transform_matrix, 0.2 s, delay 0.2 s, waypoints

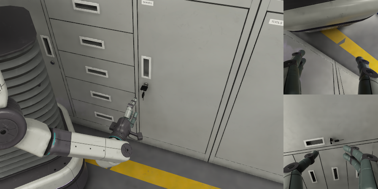R 477 -196 457, 71 70 0, -8 8 -99, 63, tips 0 -41 145, 12 40 147, -12 39 147. L 8 330 259, 0 0 -100, -98 21 0, 126, tips 0 75 146, 12 -74 147, -12 -74 147. Camera 207 -847 1223, 30 65 -70, 90 -43 0
right matrix: 0.695 -0.075 0.715 0.477 -0.711 0.077 0.699 -0.196 -0.108 -0.994 0.000 0.457; gripper: 0.063; thumb: 0.000 -0.041 0.145; index: 0.012 0.040 0.147; middle: -0.012 0.039 0.147
left matrix: -0.212 -0.977 0.004 0.008 -0.977 0.212 -0.002 0.330 0.002 -0.005 -1.000 0.259; gripper: 0.126; thumb: 0.000 0.075 0.146; index: 0.012 -0.074 0.147; middle: -0.012 -0.074 0.147

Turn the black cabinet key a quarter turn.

done
